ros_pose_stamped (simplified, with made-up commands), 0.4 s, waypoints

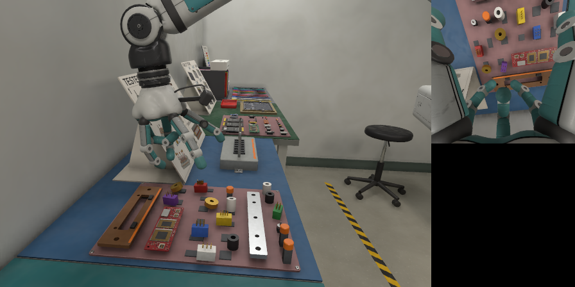R 651 275 109, -14 -3 -99, 70 71 -12, 92, tips 0 -118 127, 110 -36 130, 13 19 147, 13 -17 93, -21 -7 147. Camera 358 720 322, 37 -87 -32, -92 -40 2
pose: {position: {x: 0.6514, y: 0.2747, z: 0.1090}, orientation: {x: -0.381, y: -0.922, z: 0.042, w: 0.058}}
gripper: {position: 0.0923}
thumb: {thumb_x: 0.0000, thumb_y: -0.1185, thumb_z: 0.1268}
index: {index_x: 0.1099, index_y: -0.0358, index_z: 0.1304}
middle: {middle_x: 0.0133, middle_y: 0.0187, middle_z: 0.1468}
ring: {ring_x: 0.0127, ring_y: -0.0167, ring_z: 0.0927}
little: {little_x: -0.0213, little_y: -0.0070, little_z: 0.1465}

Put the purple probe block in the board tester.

pose: {position: {x: 0.6553, y: 0.2759, z: 0.0205}, orientation: {x: -0.384, y: -0.917, z: 0.068, w: 0.089}}
gripper: {position: 0.0925}
thumb: {thumb_x: 0.0000, thumb_y: -0.1186, thumb_z: 0.1267}
index: {index_x: 0.1114, index_y: -0.0363, index_z: 0.1290}
middle: {middle_x: 0.0131, middle_y: 0.0185, middle_z: 0.1467}
ring: {ring_x: 0.0127, ring_y: -0.0166, ring_z: 0.0927}
little: {little_x: -0.0213, little_y: -0.0071, little_z: 0.1465}
